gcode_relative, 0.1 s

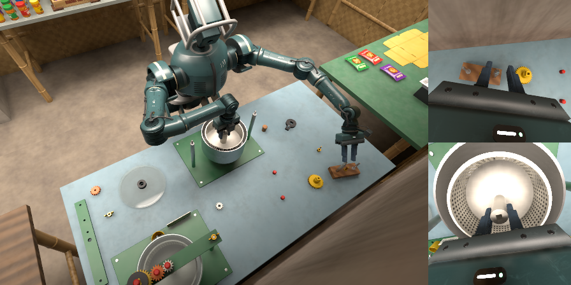R 349 -61 167, 0 -1 -100, 1 100 -1, 31. L 735 368 143, 65 -26 -71, -37 -93 1, 33. Base. Camera 839 -469 1061, -45 32 -84, 53 85 5

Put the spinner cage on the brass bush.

T1 G91 G1 X0.3 Y-0.6 Z-2.8 A0.0 B0.0 C0.0 S1.0
